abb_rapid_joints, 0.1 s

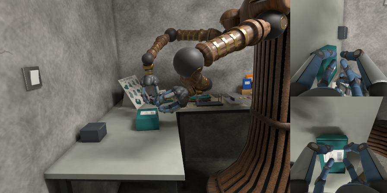R joints 28 101 -114 102 96 -64 -71, 660 -75 943, 0 0 -100, -78 63 0, 50, tips 0 -35 179, 35 0 179, 0 35 179, -35 0 179. L joints 35 78 -133 137 -9 -109 -17, 588 121 952, 92 9 -39, 21 73 65, 22, tips 0 21 179, 21 0 179, 0 -21 179, -21 0 179. Torso joints 355. Base. Camera 531 1135 1236, 13 -97 -21, -99 -12 -8
T_ROB_R: MoveAbsJ [28.0,101.0,-113.8,102.0,96.4,-64.5,-70.9], vmax, fine, tool0;
T_ROB_R: g_MoveTo 50.4;
T_ROB_R: Set_thumb [0.0,-35.1,178.8];
T_ROB_R: Set_index [35.0,0.4,178.9];
T_ROB_R: Set_middle [0.0,34.8,178.7];
T_ROB_R: Set_ring [-35.5,-0.1,179.0];
T_ROB_L: MoveAbsJ [34.8,77.8,-132.5,137.4,-9.3,-108.7,-16.7], vmax, fine, tool0;
T_ROB_L: g_MoveTo 22.1;
T_ROB_L: Set_thumb [0.0,20.6,178.8];
T_ROB_L: Set_index [21.2,-0.1,178.6];
T_ROB_L: Set_middle [0.1,-21.1,178.8];
T_ROB_L: Set_ring [-21.3,-0.1,179.2];
Set_torso [354.6];
Set_base [0.0,0.0,0.0];

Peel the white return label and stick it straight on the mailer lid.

T_ROB_R: MoveAbsJ [34.8,103.9,-112.5,106.5,98.2,-64.9,-74.0], vmax, fine, tool0;
T_ROB_R: g_MoveTo 50.8;
T_ROB_R: Set_thumb [0.0,-35.2,178.7];
T_ROB_R: Set_index [35.0,-0.5,178.9];
T_ROB_R: Set_middle [0.0,34.4,178.8];
T_ROB_R: Set_ring [-35.2,0.0,178.8];
T_ROB_L: MoveAbsJ [34.7,77.7,-132.5,137.3,-9.3,-108.7,-16.7], vmax, fine, tool0;
T_ROB_L: g_MoveTo 22.2;
T_ROB_L: Set_thumb [0.0,21.4,178.7];
T_ROB_L: Set_index [21.7,0.4,178.8];
T_ROB_L: Set_middle [0.2,-21.3,178.7];
T_ROB_L: Set_ring [-21.0,-0.1,179.1];
Set_base [0.0,0.1,0.0];
